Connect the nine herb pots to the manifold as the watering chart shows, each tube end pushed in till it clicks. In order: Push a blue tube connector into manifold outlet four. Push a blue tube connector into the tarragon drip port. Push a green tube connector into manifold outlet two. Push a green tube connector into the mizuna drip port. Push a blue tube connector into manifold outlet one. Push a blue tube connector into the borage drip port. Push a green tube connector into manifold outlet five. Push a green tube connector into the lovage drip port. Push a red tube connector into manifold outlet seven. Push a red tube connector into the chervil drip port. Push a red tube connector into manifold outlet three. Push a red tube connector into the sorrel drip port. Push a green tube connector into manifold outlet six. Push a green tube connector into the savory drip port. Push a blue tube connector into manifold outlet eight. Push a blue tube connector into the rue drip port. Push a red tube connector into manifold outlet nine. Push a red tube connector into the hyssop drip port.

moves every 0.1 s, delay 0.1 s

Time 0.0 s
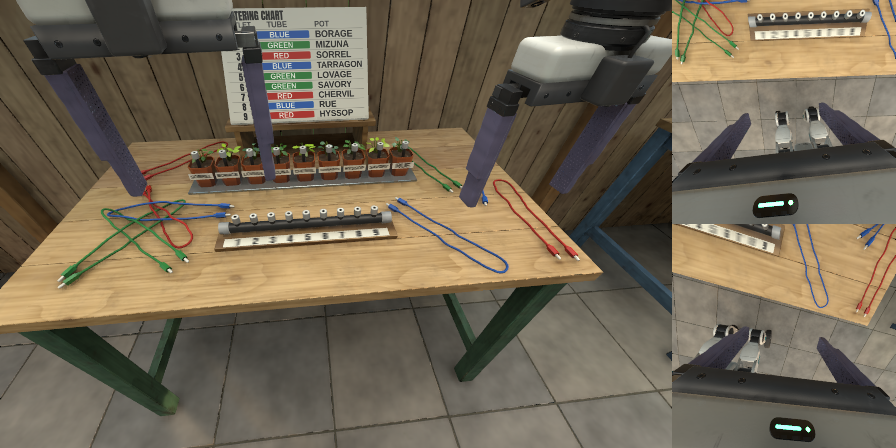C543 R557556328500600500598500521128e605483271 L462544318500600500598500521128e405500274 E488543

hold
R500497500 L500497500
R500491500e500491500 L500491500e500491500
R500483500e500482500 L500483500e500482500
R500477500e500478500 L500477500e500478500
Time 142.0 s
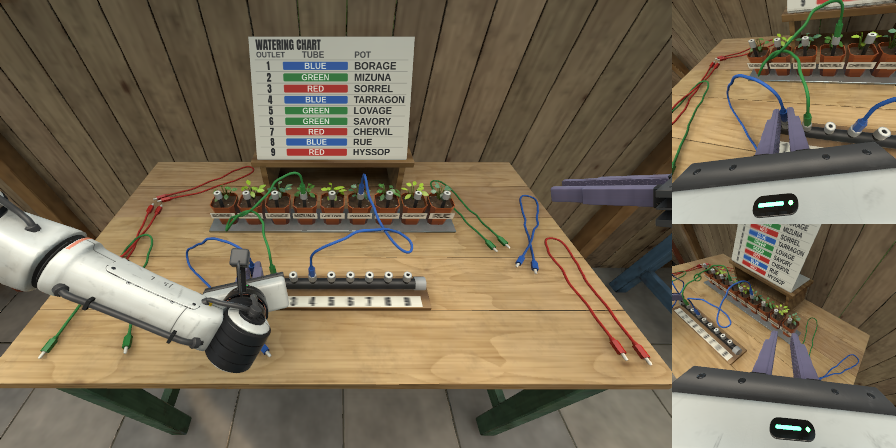C545 R591573346455556570584500554024e635528226 L453623343478556580596500527013e405545299 E500545

L499508500500501501500
L499508500
L499508500499500500500
L499507500500499500500
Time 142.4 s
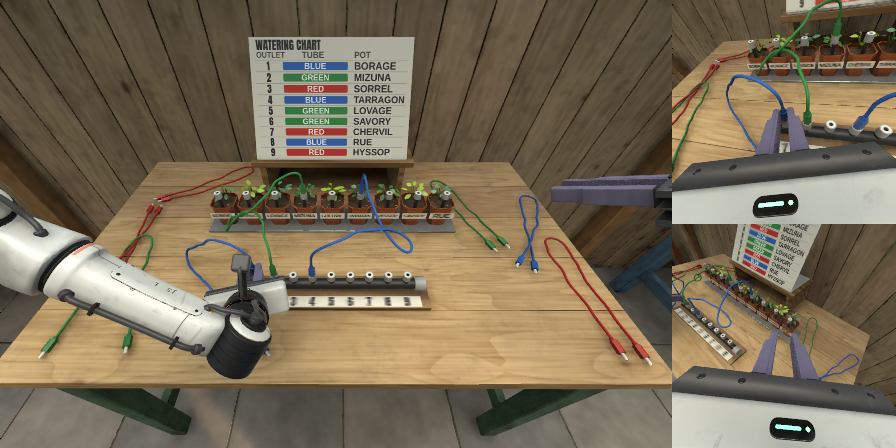C545 R591573346455556570584500554024e635528226 L453624343478554581597500526013e406546299 E500545

L499507500
L499508501499500501500
L499509500499500501500
L498509500500500500500
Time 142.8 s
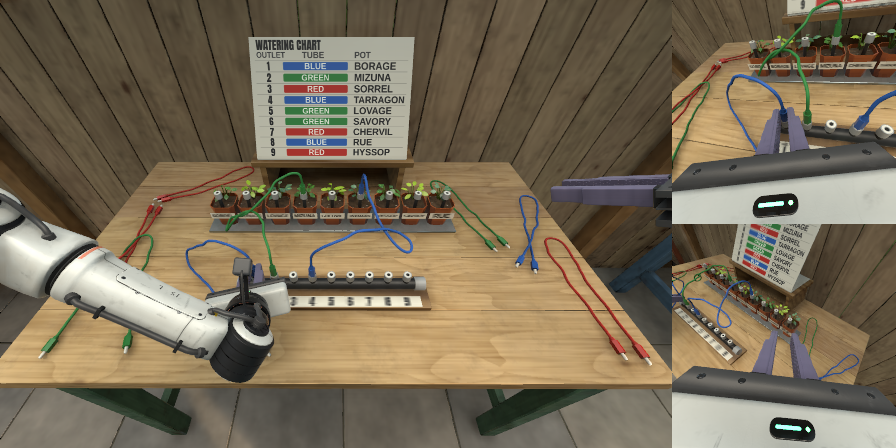C545 R591573346455556570584500554024e635528226 L453624343477552582596501527013e407548299 E500545

L498510500
L498510500499500500500
L498510500499500501500
hold
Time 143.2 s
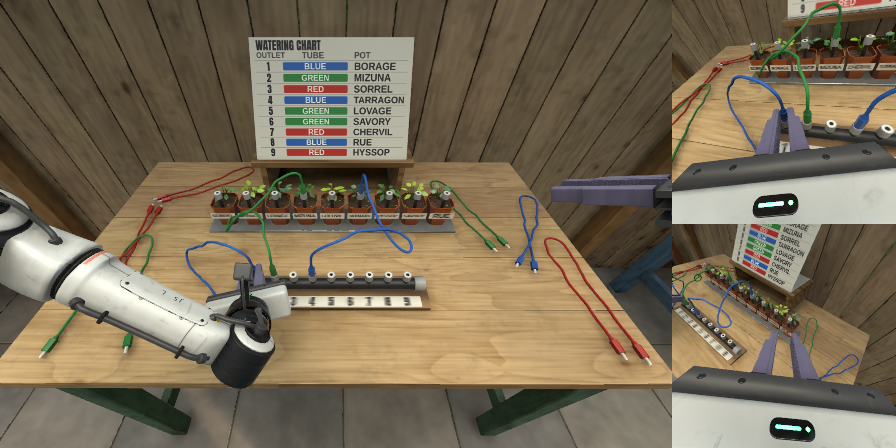C545 R591573346455556570584500554024e635528226 L453625343477550584596500527013e408549299 E500545

L498509500499500501500
L500501501500500500500
hold
hold
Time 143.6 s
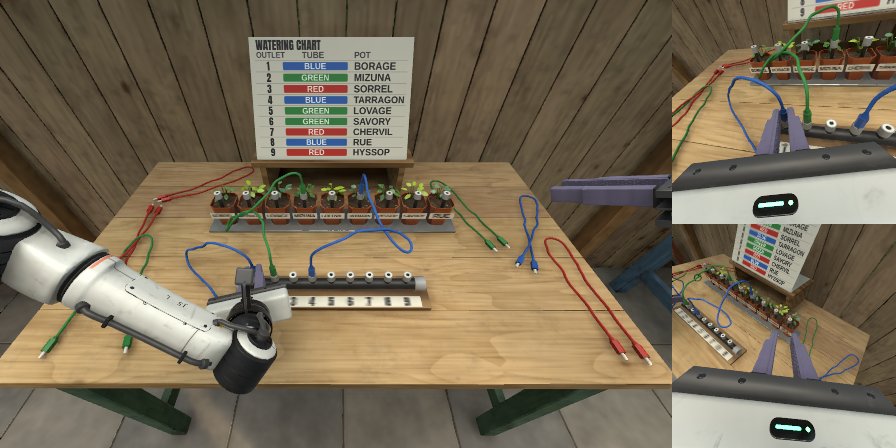C545 R591573346455556570584500554024e635528226 L453624342476549584596501527013e408549299 E500545

hold
hold
L499501501500500500514
L500501501500500500511
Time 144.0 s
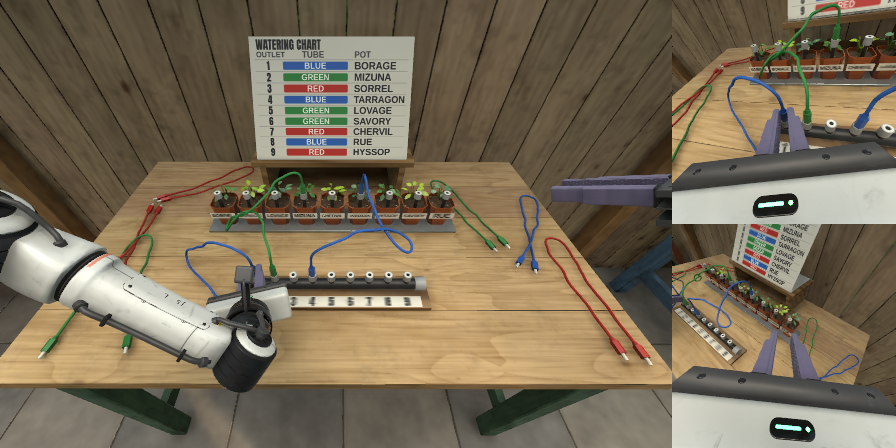C545 R591573346455556570584500554024e635528226 L453624342476549584596501527014e408549299 E500545

hold
L500501501
L500500499
L501497495
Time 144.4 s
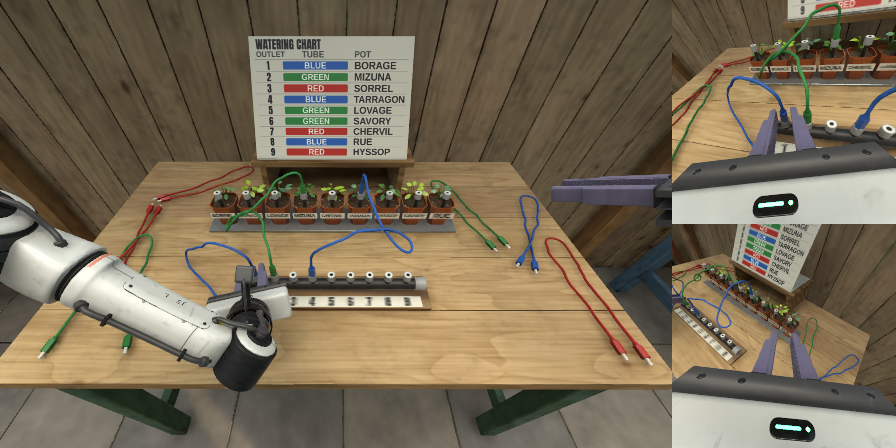C545 R591573346455556570584500554024e635528226 L453625342476549584596501527024e408550299 E500545

L503494490
L504490484
L506486480e504496503
L506480480
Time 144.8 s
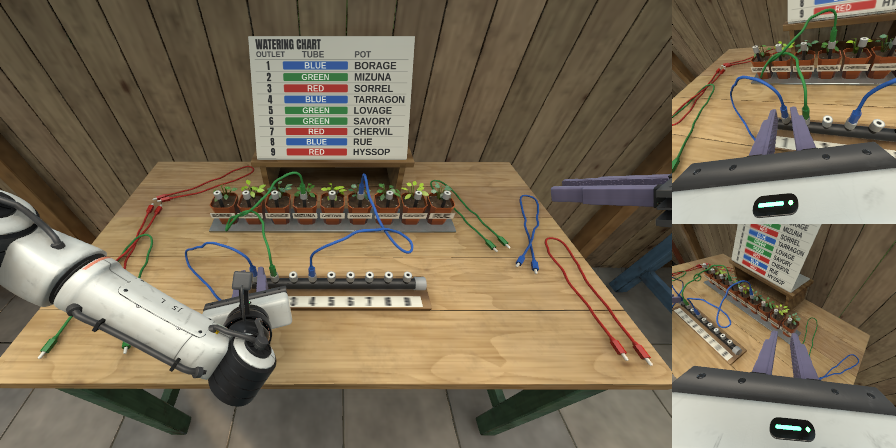C545 R591573346455556570584500554024e635528226 L455619335477549584596500527024e409549299 E500545

L505474483499500500500
L500467494494501500500
L493463506488503500500e469457490
L487464518482506498500e452446475
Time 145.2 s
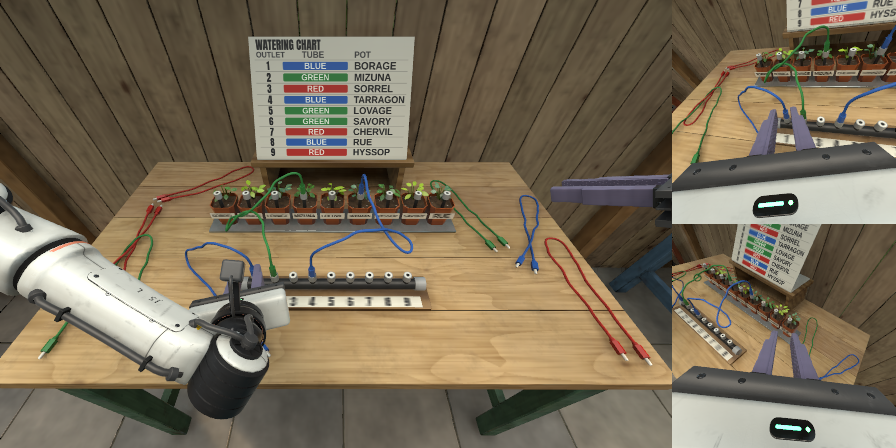C545 R591573346455556570584500554024e635528226 L454605334480560577597503523024e403538298 E500545

L482467526478508497500
L478469530477510496500
L475470531478512495500
L472471531481514494500
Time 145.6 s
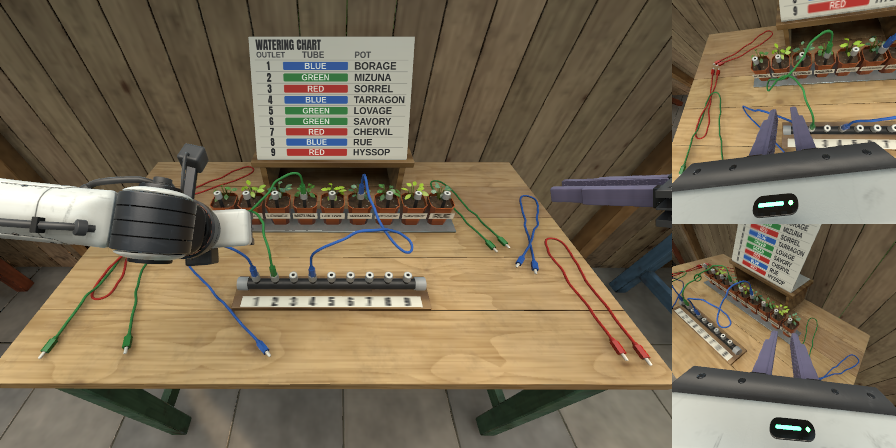C545 R591573346455556570584500554024e635528226 L445593345492581558600503509024e382521280 E500545

L469473531484515493500
L465474530489517493500
L462475527493518492500
L459476521500519492500
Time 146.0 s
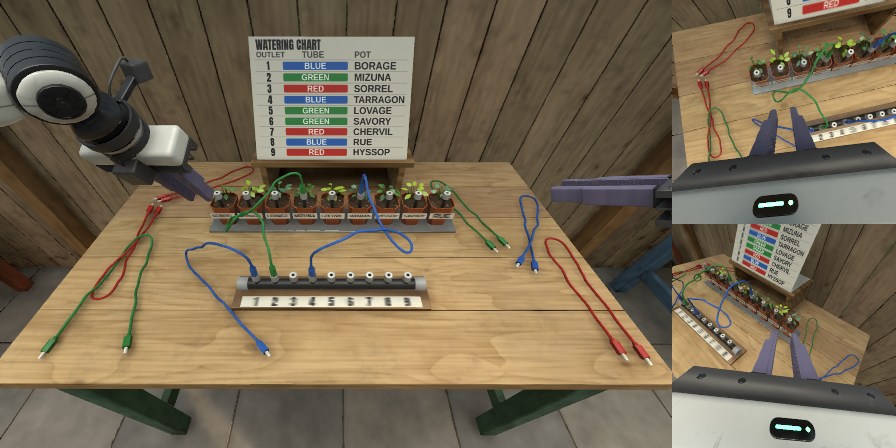C545 R591573346455556570584500554024e635528226 L430580359515590542598491485024e374521271 E500545

L456477515507520492500
L456481503516519493500
L459485491523517493500
L468491479527513495500
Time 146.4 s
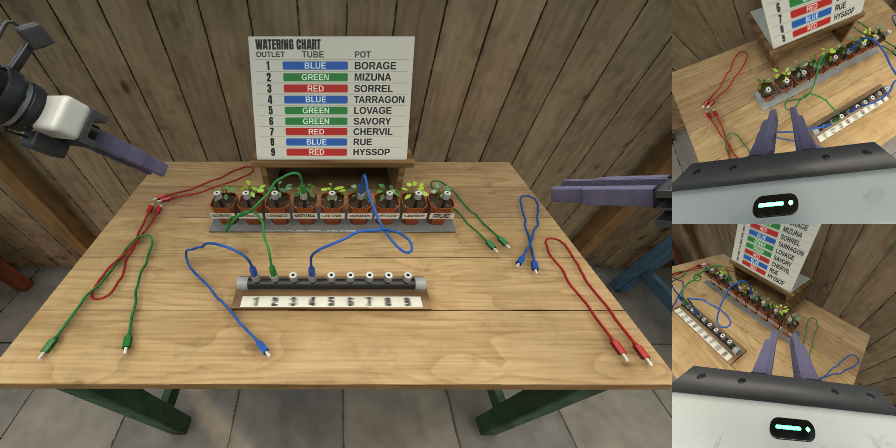C545 R591573346455556570584500554024e635528226 L411572360538577552588487455024e364529254 E500545

L477496472528509497500
L487501472520505498500
L493504477511502499500
L498505486
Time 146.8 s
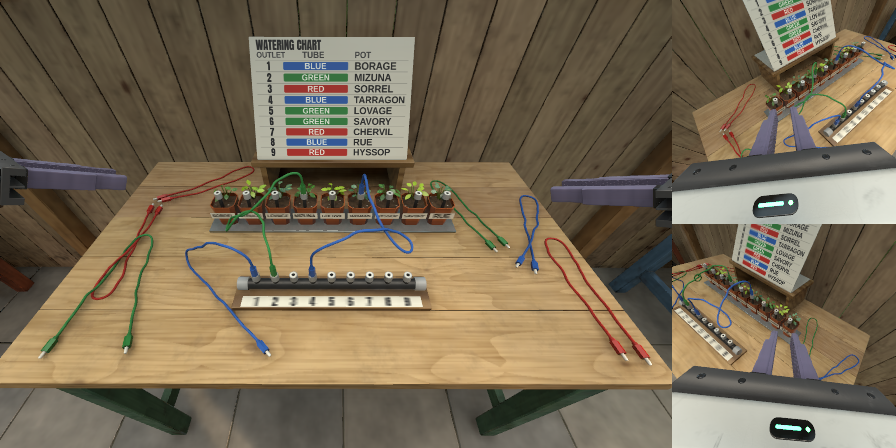C545 R591573346455556570584500554024e635528226 L404571349545556569584499446024e360536229 E500545

L500505493501501500500
L500503497
hold
hold
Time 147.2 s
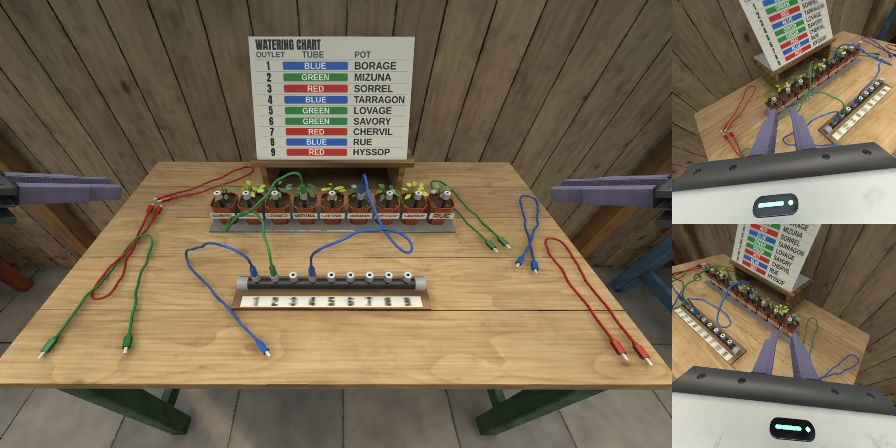C545 R591573346455556570584500554024e635528226 L404573347546556569584500445024e360537226 E500545

hold
L503503499496499499500
L505506497490498498500
L509511494481497496500
L514515491473496493500
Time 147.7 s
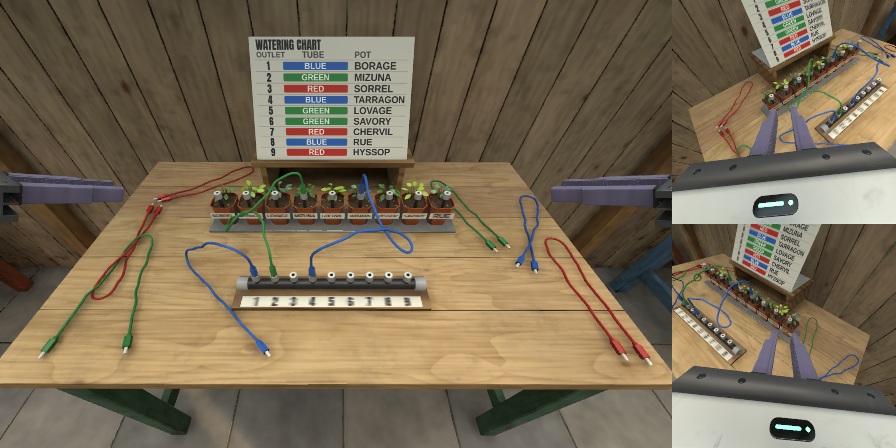C545 R591573346455556570584500554024e635528226 L405575346546562564585492447024e360536231 E500545

L519519489469493493500
Re499500500 L522522487467491494500e506490539
L524525485467490496500
L525525484467489497500
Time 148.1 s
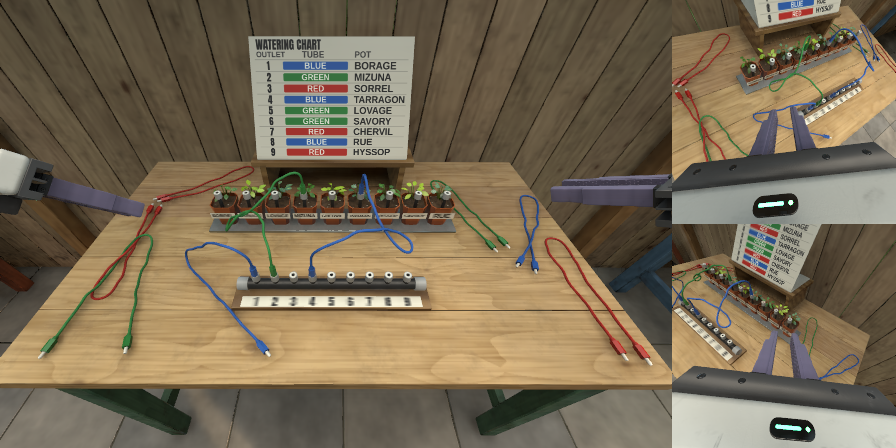C545 R591573346455556570584500554024e635528226 L414583341548581535587463468024e362532247 E500545

L527528482468487498500
L528529482470486500500
L529530481471485502500
L530531481473484504500
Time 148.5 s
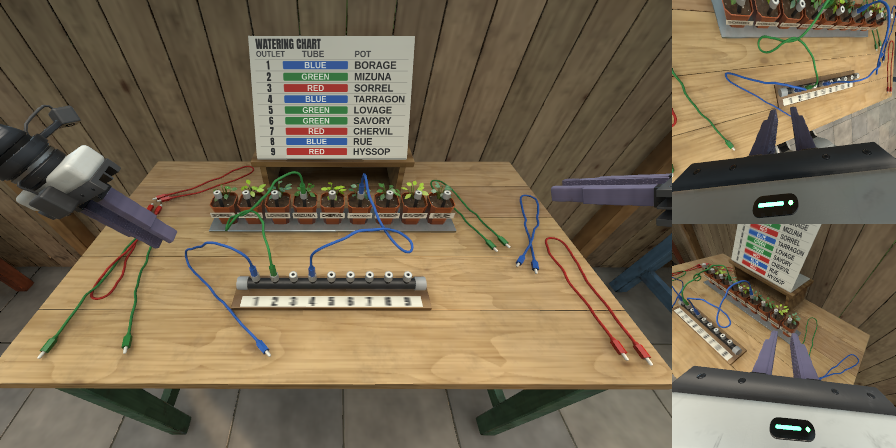C545 R591573346455556570584500554024e635528226 L426595333545589503589455507024e368530264 E500545

L531533480475483505500
L531533480477483506538e519502529
L531534480479482508500e520503528
L531535480481481509500e521507527
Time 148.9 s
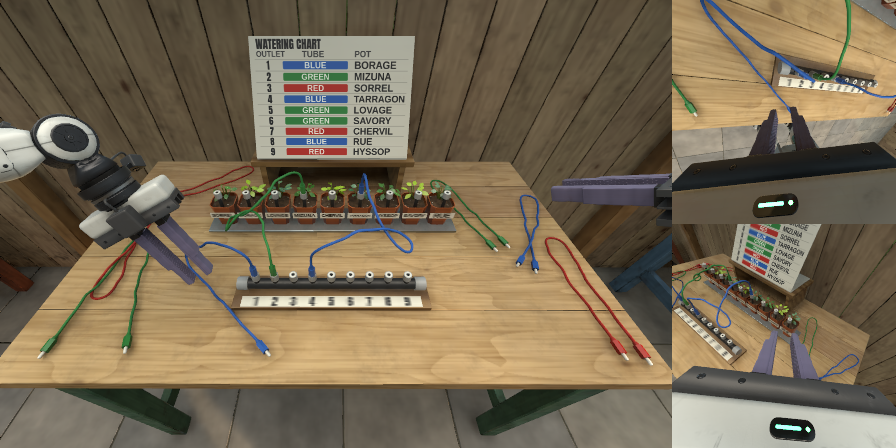C545 R591573346455556570584500554024e635528226 L440610324540590480586472544025e377532277 E500545

L529535480484481510500e520508523
L526533482487483510500e519508520
L520527486492488507500e514508514
L513520490496493504500e508506508
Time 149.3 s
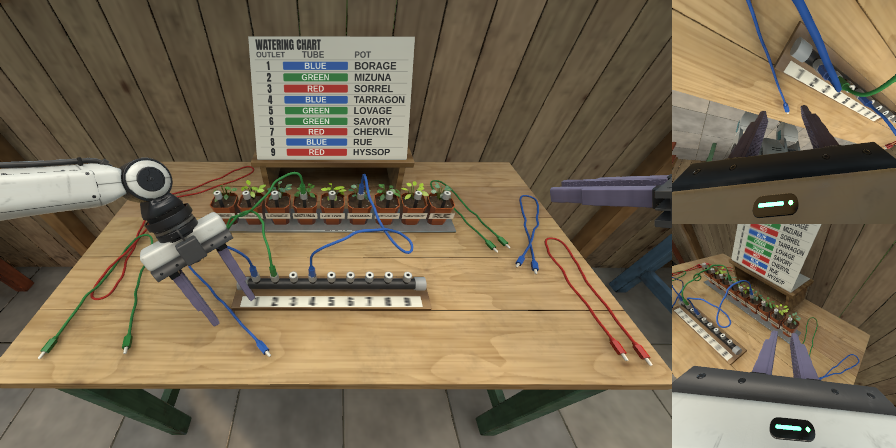C545 R591573346455556570584500554024e635528226 L452625316533589469573497568062e385535286 E500545

L507512494
L503507498500499500500
hold
L500501500
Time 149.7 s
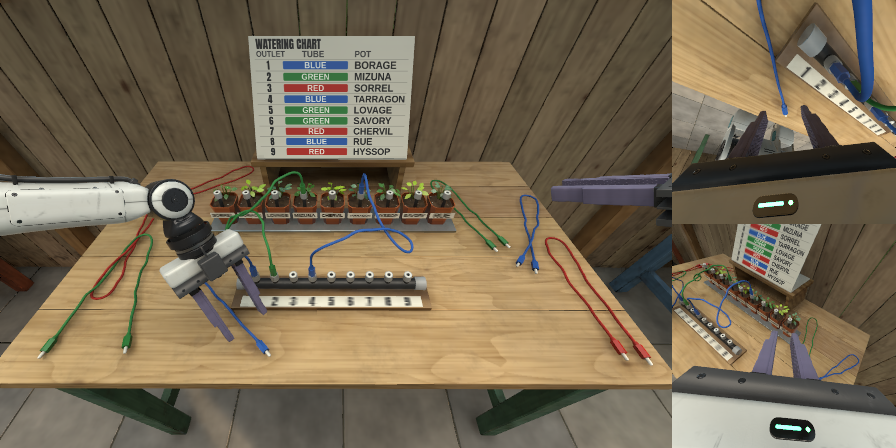C545 R591573346455556570584500554024e635528226 L455630314533589468570500572062e386537287 E500545

hold
hold
L505504495500500500465
L511509490
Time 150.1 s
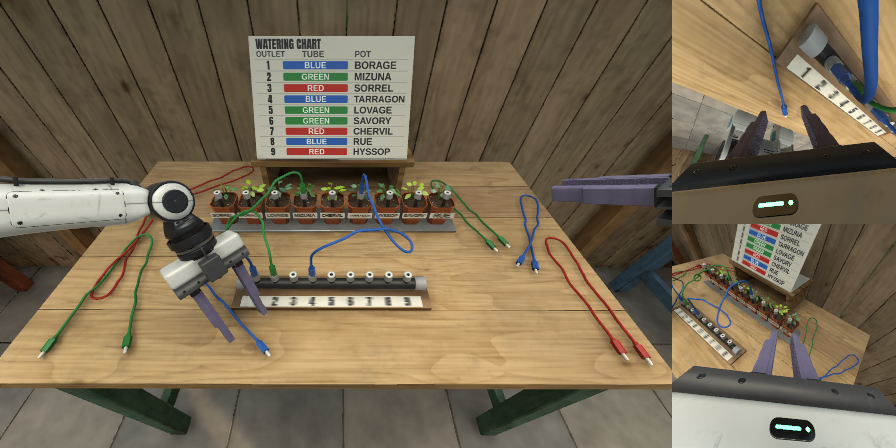C545 R591573346455556570584500554024e635528226 L456631312533589468570500572062e386537287 E500545

L513513488
L512515488
L508516491
L505515495
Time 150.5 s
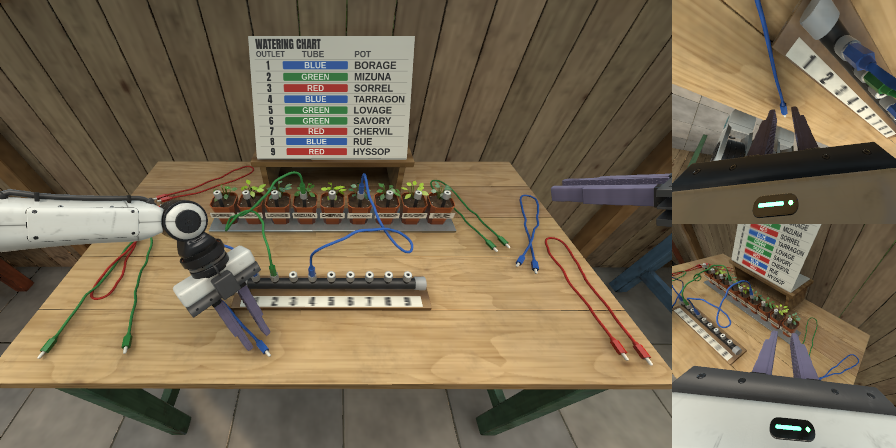C545 R591573346455556570584500554024e635528226 L460637308532589468570500572027e388540288 E500545

L503513498
L501510500
L500506500
L500502500500500500473
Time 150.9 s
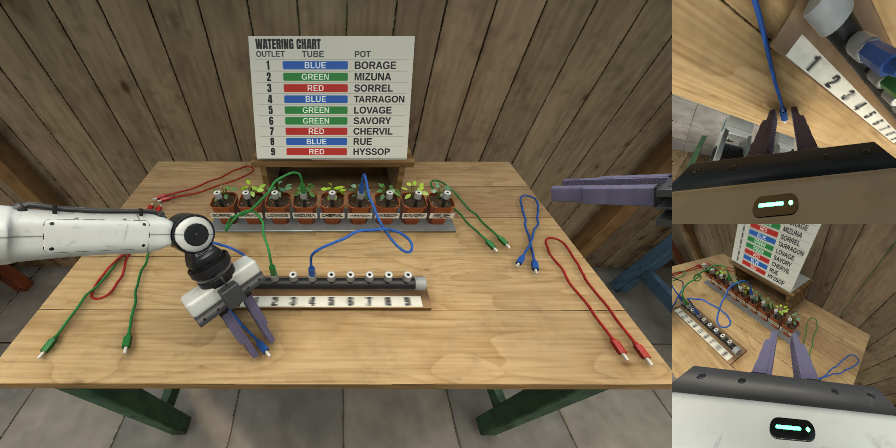C545 R591573346455556570584500554024e635528226 L461641308533589468570500572027e389543289 E500545

hold
hold
hold
hold
